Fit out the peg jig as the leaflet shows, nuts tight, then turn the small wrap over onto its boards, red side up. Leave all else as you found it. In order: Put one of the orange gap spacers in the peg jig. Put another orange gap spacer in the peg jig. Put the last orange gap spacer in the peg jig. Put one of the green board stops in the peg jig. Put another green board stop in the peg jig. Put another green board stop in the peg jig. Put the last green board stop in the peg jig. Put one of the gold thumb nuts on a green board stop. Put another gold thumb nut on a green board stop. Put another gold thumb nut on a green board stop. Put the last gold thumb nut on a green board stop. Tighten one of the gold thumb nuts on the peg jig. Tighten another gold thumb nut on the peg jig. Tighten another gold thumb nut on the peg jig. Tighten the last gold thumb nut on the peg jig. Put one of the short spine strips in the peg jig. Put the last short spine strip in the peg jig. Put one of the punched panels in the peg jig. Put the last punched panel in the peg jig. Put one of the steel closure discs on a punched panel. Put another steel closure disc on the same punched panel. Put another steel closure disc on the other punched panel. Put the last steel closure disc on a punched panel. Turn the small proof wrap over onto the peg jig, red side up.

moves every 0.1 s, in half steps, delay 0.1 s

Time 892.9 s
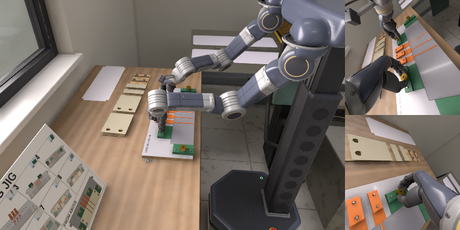C537 R495681522500600499443500582016t514531624i525562626m507561624r490543556l478542551e564646555 L490681465500600500508500400016t514469624i524438626m506438625r490457556l478458551e559647456

Rt505515496i498491498m499494498 L502498496500498500500t502486496i498508497m500507497
R498498494500494500500t499500500i501499500m500499500 L502498496500494500500t500501500i500501500m500501500
R498496494500486500500t499498500i501501500m500502500 L502496498500488500500t500502500i500499500m500499500
R500494494500480500500t500497500i501502500m501503500 L502492498500482500500t500503500i500498500m500498500
R502490496500470498500t501497499i500504499m501503499 L502490498500472500500t500503500i499497500m500497500
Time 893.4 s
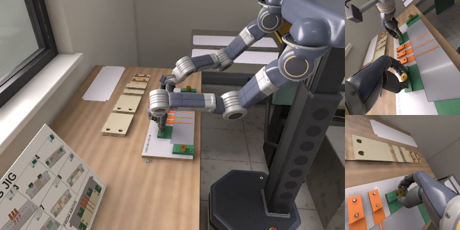C537 R495680521499600499438500579020t513529624i525564626m506563625r490543556l478542551e564646556 L490681465500600500515500401020t513471624i525436626m506436626r490457556l478458551e560648457

R502486498500456498500t501496500i500504500m500504500r500499502l500499501e515498533 L502486498500458500500t501504500i499495499m500496499r500501502l500501501
R502486498500438500500t501498500i499503499m500503499r500498506l501497503e528498548 L504488498500436500500t501502500r500500504l501502505
R504490500500418500500m500502500r500499505l500499504e543500558 L504490500500412500500i500498499m500498500r500501505l500501503
R504494500500404500500r500499503l501498504e549494564 L504492502498398500500r500501503l501502504
R502496502500400500500r500499505l500499506 L502496502498396500500r500503504l501502503
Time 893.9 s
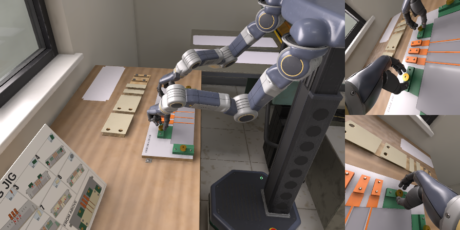C537 R495678521501600500405501531028t514525624i524568625m507568625r490541560l478540554e571647566 L490678464500600500569500428028t514474624i524432625m506432625r490458560l478460555e572653460

R502498502498404500500r500499505 L502498500500398502500l501502503e565510511
R500500500498408500500 L500500500500402502500r500502503l500500502
R500500500500412500500e494452552 L500500502500402500500r500500502
R500498502498416500500r500500501 L500500502498400500500l500500501
R500498502498420500500 L502500500498398500500r500499501l500500502
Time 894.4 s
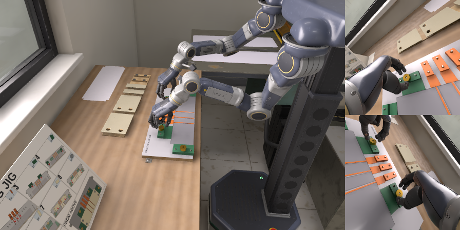C537 R495678521501600501416501445028t514526624i524568625m507568625r490540565l478539559e577638582 L490678465500600501599500516027t514474624i524432625m506432625r490460565l479461558e589654465

R500498500498424500500l501500500 L502500500498396500500r500499501
R500498500500422500500 L502500502498392500500
R500498500500414500500 L500498500498392498500r500500501
R500498498498408500500 L498498498500392498500
R500498496498404500500 L498498498500392500500
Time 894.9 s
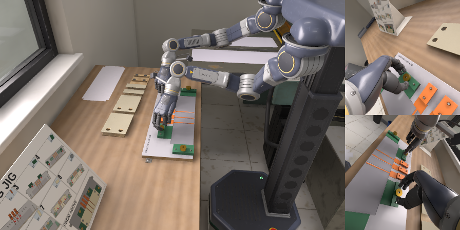C537 R495678522501600501480501402028t514526624i524568625m507568625r490540566l479539559e566629584 L490678465500600500538500592027t514474624i524432625m506432625r490460566l479461560e581641481

R500498496500402500500e416454445 L500500498498402500500e407428514
R500498496500400502500 L502504498498420500500
R502500496500408502500 L502508498500442500500
R502506496500424500500 L502512496502462500500
R502510498502444500500 L502510498502480500500
